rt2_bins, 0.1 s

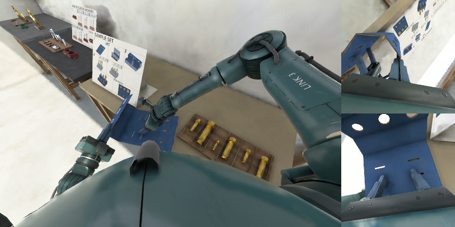R 448 67 16, 21 55 -81, 93 -36 0, 67. L 401 189 104, 94 -35 0, 19 51 84, 2. Base. Head -9 52. Camera 103 -11 524, 62 -9 -78, -15 -99 0

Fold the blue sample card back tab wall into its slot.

0 128 128 128 128 128 128 105 127 125 127 142 122 128 254 128 128 128 128 128
